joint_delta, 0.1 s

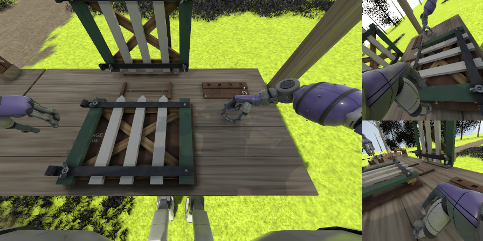R joints 77 60 -81 78 138 -58 -43, 430 -220 859, -47 47 -75, 71 70 0, 31, tips 14 16 124, 15 78 125, 6 45 63, -11 43 56. L joints 91 108 -82 108 129 -61 -74, 312 430 991, 0 0 -100, -50 87 0, 36, tips 15 -21 124, 24 -72 126, 6 -72 125, -10 -40 66. Torso joints 459. Base. Head 0 60. Camera 140 0 1329, 50 0 -87, 0 -100 0

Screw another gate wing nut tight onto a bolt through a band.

R476473515431560424484485t500509499i501491499m500500500r500500500 L500500500500500500500501t500500500i500499500r500499499 B500500500 E500499
